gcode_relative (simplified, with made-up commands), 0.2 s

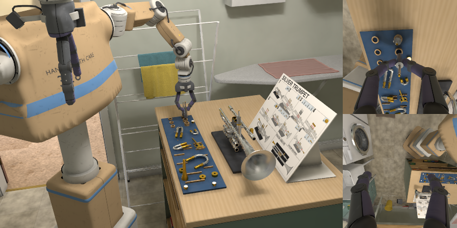R 296 -258 569, 0 0 -100, -57 82 0, 126, tips 0 -74 146, 0 74 147. L 136 633 82, 0 1 -100, 83 56 0, 9, tips 0 13 145, 0 -13 146. Base. Camera 728 -716 784, -40 80 -44, 91 42 -6

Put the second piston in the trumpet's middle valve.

T1 G91 G1 X-0.4 Y0.0 Z0.1
T2 G91 G1 X24.1 Y-13.5 Z24.3 A0.0 B0.0 C0.0 S0.0
